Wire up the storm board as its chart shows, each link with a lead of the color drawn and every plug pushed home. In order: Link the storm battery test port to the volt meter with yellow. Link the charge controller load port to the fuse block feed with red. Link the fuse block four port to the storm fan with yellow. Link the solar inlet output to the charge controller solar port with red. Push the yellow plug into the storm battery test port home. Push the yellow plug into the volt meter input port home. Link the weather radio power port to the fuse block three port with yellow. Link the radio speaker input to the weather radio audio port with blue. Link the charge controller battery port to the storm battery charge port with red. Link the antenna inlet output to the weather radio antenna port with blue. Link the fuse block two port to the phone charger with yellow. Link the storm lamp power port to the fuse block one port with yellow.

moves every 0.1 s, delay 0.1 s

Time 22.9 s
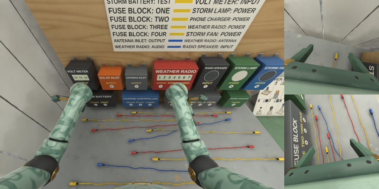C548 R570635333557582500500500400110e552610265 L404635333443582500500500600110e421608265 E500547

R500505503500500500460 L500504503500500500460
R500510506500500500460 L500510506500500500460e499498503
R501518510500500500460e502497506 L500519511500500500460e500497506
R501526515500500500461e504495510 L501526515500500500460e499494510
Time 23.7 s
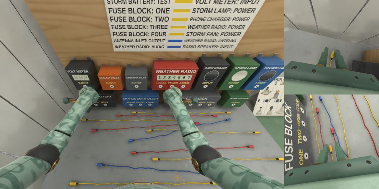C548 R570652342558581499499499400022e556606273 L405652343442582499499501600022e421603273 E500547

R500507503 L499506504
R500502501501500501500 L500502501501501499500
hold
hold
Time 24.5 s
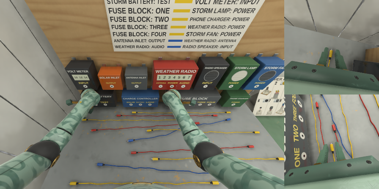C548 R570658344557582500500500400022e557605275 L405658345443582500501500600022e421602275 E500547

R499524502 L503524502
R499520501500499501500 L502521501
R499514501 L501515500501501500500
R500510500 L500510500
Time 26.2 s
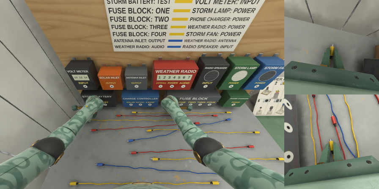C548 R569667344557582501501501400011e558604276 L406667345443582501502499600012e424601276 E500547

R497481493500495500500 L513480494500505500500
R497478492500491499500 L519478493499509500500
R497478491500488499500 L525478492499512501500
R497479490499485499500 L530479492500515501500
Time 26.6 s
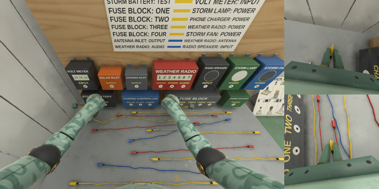C548 R568658341556582509514501401011e560609267 L414658342443582508514500599012e422605269 E500547

R498480490499483499500 L534480493500517500500
R498481490500482499500 L535481493499518500500e500506488
R498481491500482500500 L536481493499519500500
R498481491499482500500e521505484 L536481493500519500500
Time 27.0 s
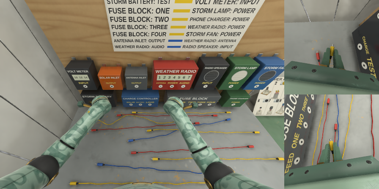C548 R567650337552582523539501408011e566614258 L429650339448582523540500592012e422609263 E500547

R498481491499482499500 L536481493500518500500
R498482490500482499500 L535481493500518500500
R497481491500482500500 L535481493500519500500e503502498
R497481491500482500500 L535482493499519501500e503501500
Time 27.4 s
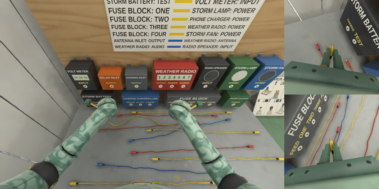C548 R566642333545582537562501422011e575615251 L444642336456582537564499577012e423610260 E500547

R498482491499483500500 L533483494499517500500e504500501
R498485493499485500500 L529484495500515500500e505500501
R498488495500488500500 L522488496500511500500e504500501
R499492496500492500500 L515492497500508500500e503500502
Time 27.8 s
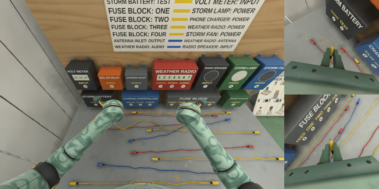C548 R565635330535582545578501438011e583614248 L456635333465582546579500561012e425611261 E500547

R500495497500496500500 L508495498e501500501
R500498499 L503498499500502500500
hold
hold
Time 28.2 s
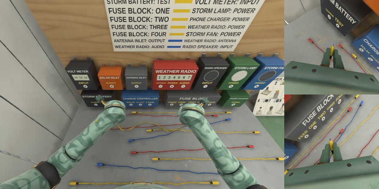C548 R565634330534582547581501441011e584613247 L459634333467582547582500557012e425611261 E500547

hold
B500501504
B499504514
B497507529
B495511543
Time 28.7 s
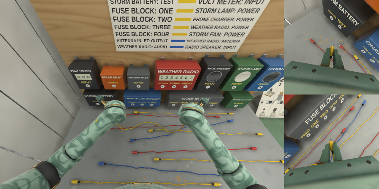C548 R564634330533582547581501441011e584613247 L458634333467582547582500557012e425611261 E500547

B493514555
B492516565
B492517571
B491518572
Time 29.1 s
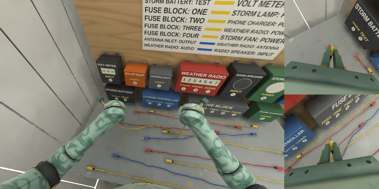C548 R565634330534582547581501441011e584613247 L459634333467582547582500557012e425610261 E500547

B491517570
B492516565
B494514556
B495511544
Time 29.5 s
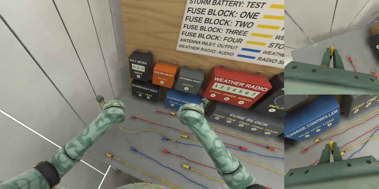C548 R565634330534582547581500441011e584614247 L459634333467582547582500557012e425610261 E500547

B496508530
B498504515
hold
hold
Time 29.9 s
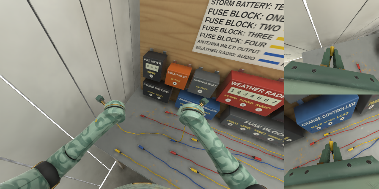C548 R565634330534582547581500441011e584614247 L459634333467582547582500557012e425610261 E500547

hold
hold
hold
Le509505493
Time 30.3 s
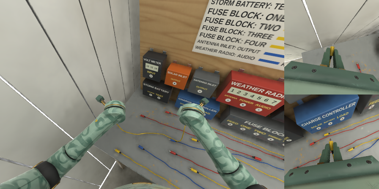C548 R565634330534582547581501441011e584614247 L459634333467582547582500557012e425611261 E500547

Le520510485
Le526511481
Le527510481
L500500499e522507485
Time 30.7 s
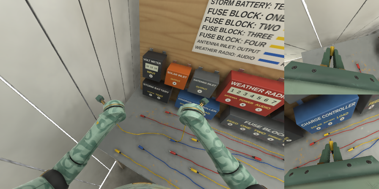C548 R565634330534582547581501441011e584614247 L459634333468582547582500557012e435615254 E500547

Le512503492
hold
hold
R497501502 L502499502500502500500
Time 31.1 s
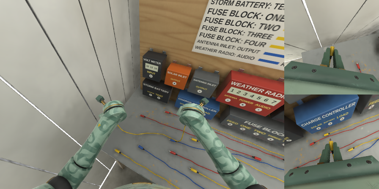C548 R565634330534582547581501441011e584613247 L459634333467582547582500557012e438615252 E500547

R493502505500499500500 L504497505500504500500
R487504509500498500500 L507495510500508500500
R482506512500498500500 L510493514500511500500
R477508516500497500500 L512491518500514500500
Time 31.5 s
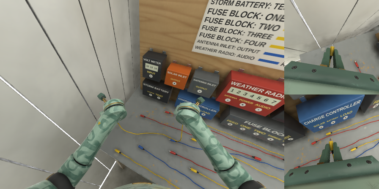C548 R559636333533582547582500442011e581613251 L462632337472582550588500548012e436614256 E500547

R473509518500497500500 L514490521500517500500
R471510519500497500500e486496521 L516489523500518499500e486489523
R471510520500496500500 L516489523500518499500e487488524
R471510520501496501500 L516489523500518499500e489487523
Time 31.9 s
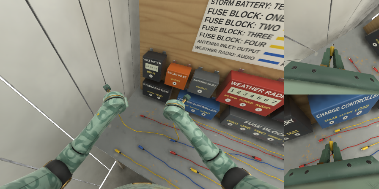C548 R548640342532582548584499446011e575612260 L468628346486582556597500524012e432610265 E500547

R471510520501496501500 L516489522500518500500e490486522
R475510521500496501500 L516488522500518500500
R478511522500497501500 L516489522500518499500
R483513523500497500500 L516489523500518499500
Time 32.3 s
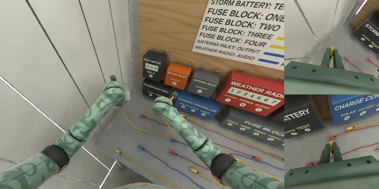C548 R537645351529582550587500450011e568608268 L475624356501582557600500498012e429604275 E500547

R488513523500497500500 L515489522500518500500
R493512521 L514490519500516500500
R497510518500498501500 L512491516500513499500
R499507513 L509493511500509499500
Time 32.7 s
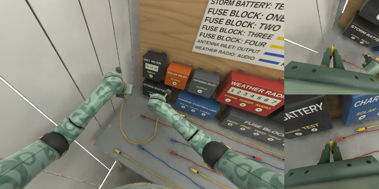C548 R533651360528582550588499453011e564604276 L481620365514582555597500475012e428597282 E500547

R499505508 L505495507500506499500
L503498502
hold
hold
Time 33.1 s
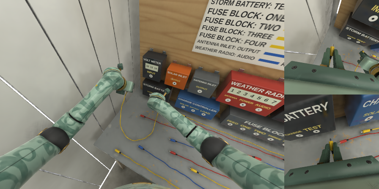C548 R533652362527582551589500453011e563603277 L483619366518582555595499470012e428596284 E500547

L500499500
hold
hold
R497500504
R493501509
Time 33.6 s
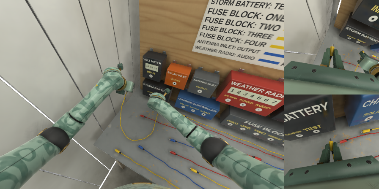C548 R533652362527582551588500453011e563603278 L482619367518582555595499470012e428596284 E500547

R489502516
R485502520499499501500
R488502520
R493501518
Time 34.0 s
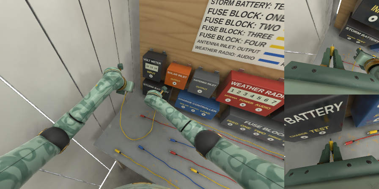C548 R528653369526583550589500454011e555596285 L482619367517582555595499470012e428596284 E500547

R499500514
R502498510
R504498509
R504499508
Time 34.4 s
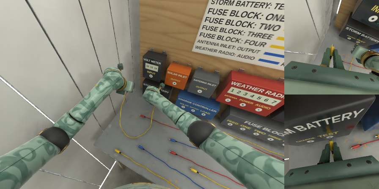C548 R528653375526583550589500454011e552592288 L482619367518582555595499470012e428596284 E500547

R505500509
R506500510
R506500510
R505500509
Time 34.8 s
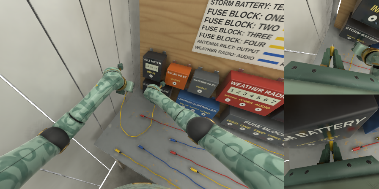C547 R529653378526583549589500454011e551589291 L483618367518582555595499470012e428596285 E500547

hold
hold
hold
R502500503
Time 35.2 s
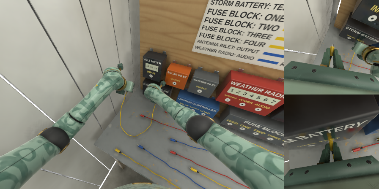C547 R529653378526584549589500454011e550589291 L483618367518582555595499470012e428596285 E500547

R500500499
R499500498
hold
hold
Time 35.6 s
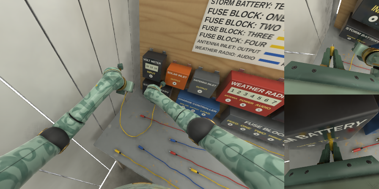C548 R529653377526583550589500454011e551590289 L482619366518582555595499470012e428596284 E500547

hold
hold
Le507505496
Le516511492
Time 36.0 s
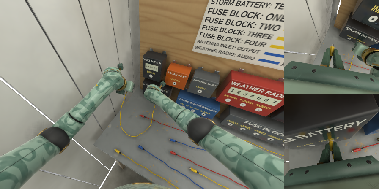C548 R529653377526583550589500454011e551590289 L482619367518582555595500470012e429597283 E500547

L500500499500500501500e521513490
L500500499e517509492
hold
hold
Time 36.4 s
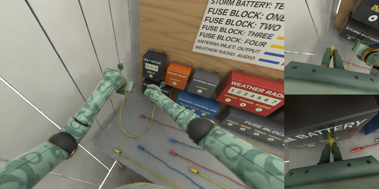C548 R529653377526582550589500454011e551590289 L482619366517582554595500470012e436600280 E500547

hold
R499500498500500500512
hold
hold
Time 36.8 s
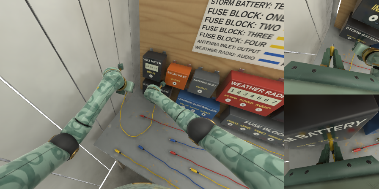C548 R528653377526582550589500454023e551591289 L482619366517582555595500470012e436600280 E500547

hold
hold
R500497498 L498496499
R498493496e506502499 L494491498
R495490492 L490484497
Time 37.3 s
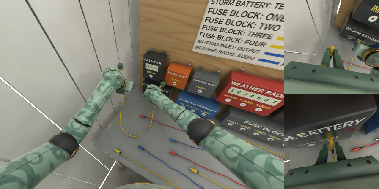C548 R528652376526583550589500454023e552591289 L481617366517582555595500470012e435600281 E500547

R493486488 L487478496
R491484481 L487475497
R491483475500501500500 L491475500500501500500
R496485470500502500500 L500481505500502500500
